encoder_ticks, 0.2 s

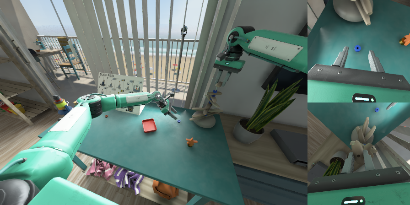R joints 114 21 -102 60 -70 98 -109, 748 -167 344, 0 0 -100, 54 84 0, 24. L joints 79 31 -92 77 -62 46 -53, 725 37 67, 9 -71 -70, -99 -13 1, 52. Torso joints 553. Base. Head 17 36. Camera 166 26 599, 76 24 -61, 29 -96 -1
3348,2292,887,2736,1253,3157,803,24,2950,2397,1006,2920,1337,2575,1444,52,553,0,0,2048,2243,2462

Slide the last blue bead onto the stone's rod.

3345,2253,883,2589,1243,3194,723,0,2951,2397,1006,2919,1337,2575,1444,52,553,0,0,2048,2242,2462
